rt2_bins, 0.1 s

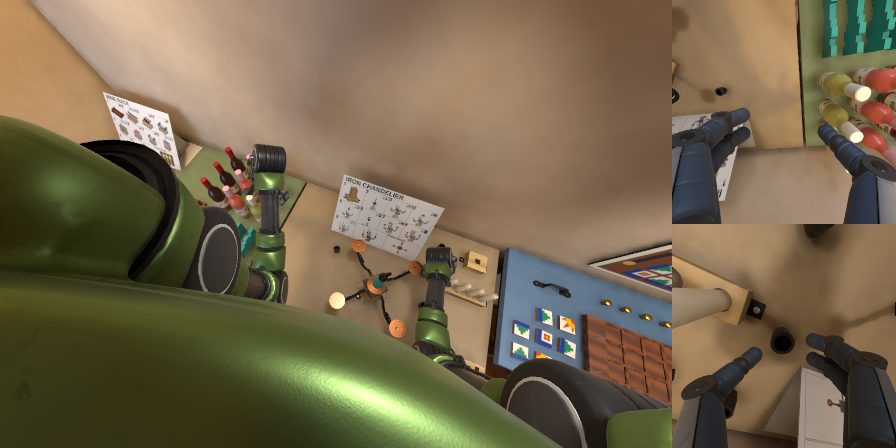R 443 -263 868, -4 6 -100, -49 87 8, 48, tips 0 -33 146, 12 32 146, -12 32 146. L 402 399 1141, -1 -4 -100, 21 98 -4, 75, tips 0 47 145, 12 -45 147, -12 -45 147. Base. Camera 88 24 1828, 39 16 -91, 38 -92 0

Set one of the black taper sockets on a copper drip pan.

0 128 128 122 128 128 128 159 128 128 128 128 128 128 128 128 128 128 128 128 128 128 128 104 128 128 128 128 128 128 128 128 128 128 128 128
